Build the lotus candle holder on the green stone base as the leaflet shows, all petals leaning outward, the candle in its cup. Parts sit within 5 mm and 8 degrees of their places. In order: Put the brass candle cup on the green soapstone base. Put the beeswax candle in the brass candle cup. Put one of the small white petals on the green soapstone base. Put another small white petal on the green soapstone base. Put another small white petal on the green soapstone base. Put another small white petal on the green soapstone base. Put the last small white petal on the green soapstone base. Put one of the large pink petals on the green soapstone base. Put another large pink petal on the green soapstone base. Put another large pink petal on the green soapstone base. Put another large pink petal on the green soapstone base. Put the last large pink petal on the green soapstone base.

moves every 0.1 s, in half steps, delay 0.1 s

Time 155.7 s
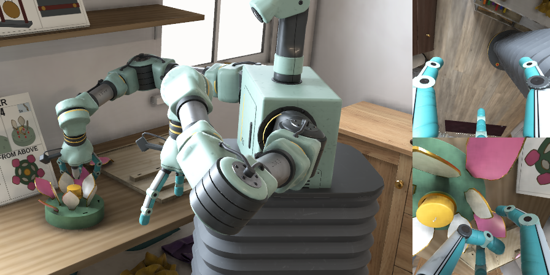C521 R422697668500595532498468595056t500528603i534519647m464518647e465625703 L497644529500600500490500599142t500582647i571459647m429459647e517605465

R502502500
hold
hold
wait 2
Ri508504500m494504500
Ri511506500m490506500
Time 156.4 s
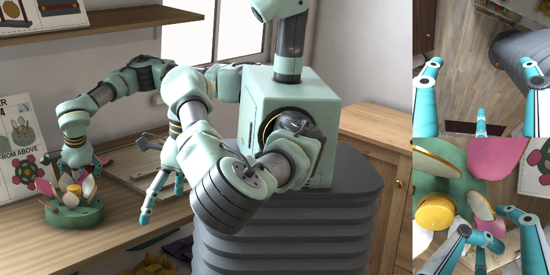C521 R422698668500595532498468595056t500528603i534519647m464518647e465625703 L497644529500600500490500599142t500582647i571459647m429459647e517605465

Ri512507500m488507500
Ri505504500m495503500
R502498502i499500499m502500499
Ri496499499m505499499
hold
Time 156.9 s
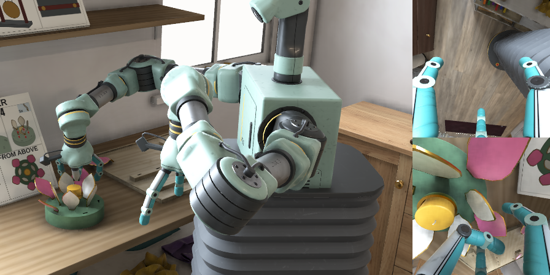C521 R422698668500595532498468595070t500528603i544525647m456524647e465625703 L497644529500600500490500599142t500582647i571459647m429459647e517605465

Ri498499500
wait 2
R502486500i499500500
R502472502
R502452502
R507438505
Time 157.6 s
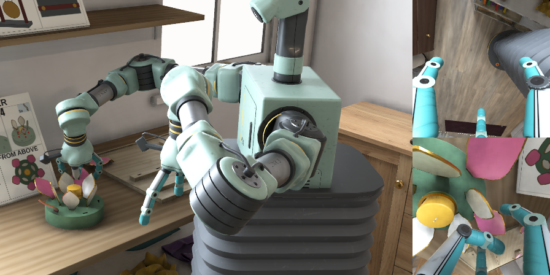C521 R422697668500595532498468595067t500528603i541524647m459524646e465624703 L497644529500600500490500599142t500582647i571459647m429459647e517605465

R524436520496500500500
R544444540492500501500
R570460564488500499500
R590472582486500499500
R600482591484500499500
